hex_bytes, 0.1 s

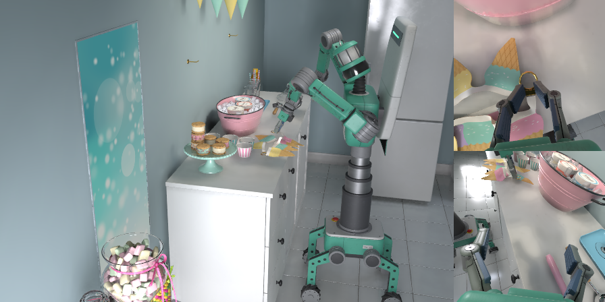R 465 885 3146, -59 57 -57, -73 -7 69, 116. L 279 970 2791, -38 90 19, 45 0 89, 18. Base. Camera 1016, 0 36 93, 100 0 0

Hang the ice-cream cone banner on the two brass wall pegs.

8008008008008008000008597907008008447CBE05800800800
